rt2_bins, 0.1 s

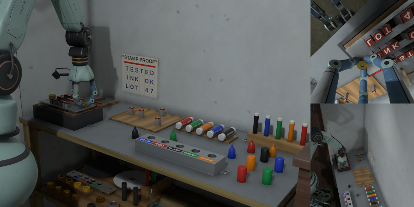R 337 143 83, 0 -1 -100, 84 54 0, 18, tips 0 -16 145, 15 4 145, -15 14 146. Base. Camera -410 -1071 517, 65 70 -29, 74 -68 1

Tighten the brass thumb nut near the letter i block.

0 128 128 128 128 128 128 242 127 122 134 138 124 136 123 137 138 128 128 128
